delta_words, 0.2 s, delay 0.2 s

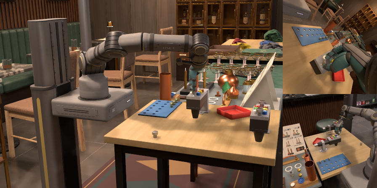R 202 341 1384, 0 100 1, 4 -1 100, 16, tips 13 24 104, 20 51 106, 6 53 105. Base. Camera 488, -1 25 97, 100 3 0

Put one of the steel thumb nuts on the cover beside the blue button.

R down 8 away 1 close 15t501507499i500496499m500498499
